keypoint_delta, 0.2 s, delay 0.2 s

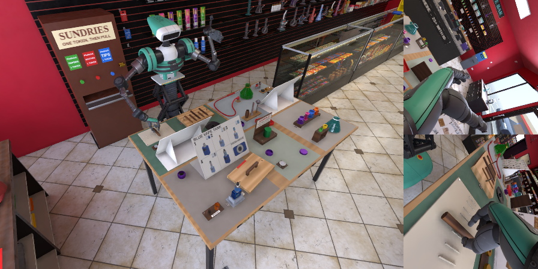R -403 1102 1365, 20 94 -27, 80 0 60, 15, tips 15 26 125, 15 67 126, 6 44 74, -10 40 66, -22 39 59. L 84 449 1696, -30 -14 -94, -93 -18 32, 96, tips 15 12 123, 21 -106 124, 4 -106 125, -13 -107 122, -28 -104 102. Base. Camera 1136, -1 65 76, 100 2 0

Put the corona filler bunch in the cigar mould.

R500517500508499505493499494t500507500i500494500m500500500r500500500l500500500 L500500500 B500500500
